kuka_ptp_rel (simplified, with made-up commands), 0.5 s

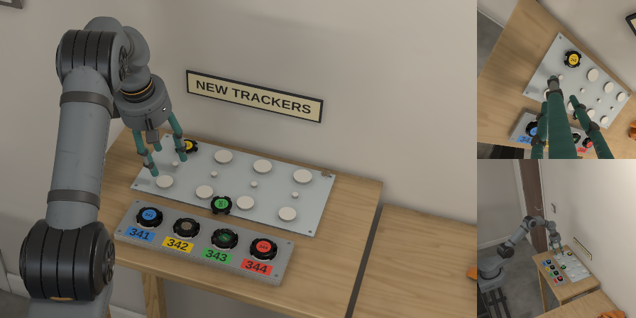R joints -19 3 53 77 -28 50 -64, 694 140 59, 18 -13 -98, 95 -22 20, 61. Torso joints 856. Base. Camera -305 -361 1104, 69 23 -69, 33 -94 1

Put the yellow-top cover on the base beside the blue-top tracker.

PTP_REL {A1 3.91, A2 -4.38, A3 14.27, A4 -26.91, A5 -9.88, A6 8.86, A7 -28.33}
